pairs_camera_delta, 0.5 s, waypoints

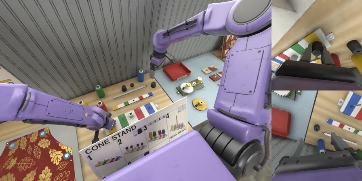R 127 -118 695, 0 59 81, -57 66 -48, 94. L -141 183 611, 9 37 92, -94 -28 20, 33. Base. Head -25 54. Camera 636, 0 -59 -81

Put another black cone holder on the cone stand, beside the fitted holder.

R: position x=+0 y=+0 z=+0 rotation rx=-0.4 ry=+0.1 rz=+0.4 | L: position x=+0 y=-2 z=-2 rotation rx=+0.0 ry=+0.0 rz=+0.1 grip=+19
